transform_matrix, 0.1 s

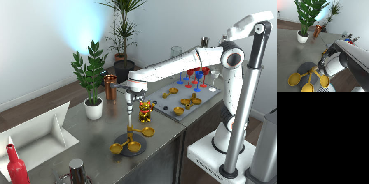R 456 358 261, 8 6 -100, 77 -63 2, 13, tips 20 43 177, 22 90 178, 9 64 89, -15 61 79, -31 59 72. Base. Camera -532 1072 1115, 67 -52 -53, -61 -79 0
matrix: 0.630 0.773 0.075 0.456 0.771 -0.634 0.064 0.358 0.098 0.017 -0.995 0.261; gripper: 0.013; thumb: 0.020 0.043 0.177; index: 0.022 0.090 0.178; middle: 0.009 0.064 0.089; ring: -0.015 0.061 0.079; little: -0.031 0.059 0.072
base: 0.000 0.000 0.000

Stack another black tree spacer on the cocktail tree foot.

matrix: 0.618 0.772 0.148 0.455 0.755 -0.636 0.159 0.357 0.217 0.013 -0.976 0.255; gripper: 0.000; thumb: 0.023 0.060 0.172; index: 0.025 0.073 0.173; little: -0.030 0.059 0.072
